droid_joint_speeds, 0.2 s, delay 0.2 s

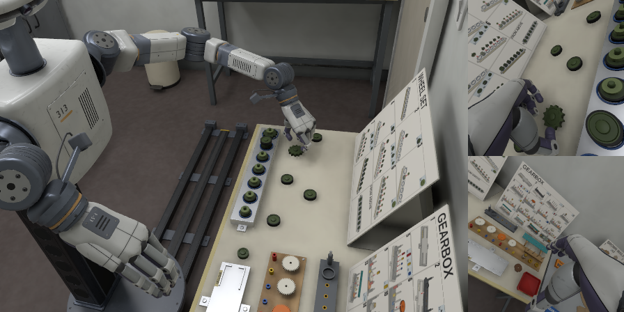R joints 3 112 17 120 98 -65 37, 460 -362 336, 0 0 -100, 100 0 0, 96, tips 15 -12 123, 21 106 124, 4 106 125, -13 107 122, -28 104 102. L joints 54 58 -61 85 87 -51 -24, 602 311 24, 0 0 -100, -74 67 0, 30, tips 16 -16 107, 16 -79 107, 7 -43 74, -10 -40 66, -21 -39 60. Torso joints 657. Base. Camera 747 -654 872, -26 70 -67, 96 26 -9

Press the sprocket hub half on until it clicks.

[0.01, 0.00, 0.00, 0.00, 0.00, 0.00, 0.00, 0.00, 0.000, 0.000, 0.000, 0.000, 0.000, 0.000, 0.000, 0.000, 0.000, 0.000, 0.000, 0.000, 0.000, 0.000, 0.000, -0.07, -0.04, -0.01, -0.05, -0.01, 0.07, -0.05, 0.69, 0.000, 0.000, 0.000, 0.000, 0.000, 0.000, 0.000, 0.000, 0.000, 0.000, 0.000, 0.000, 0.000, 0.000, 0.000, 0.000, 0.000, 0.000, 0.00]
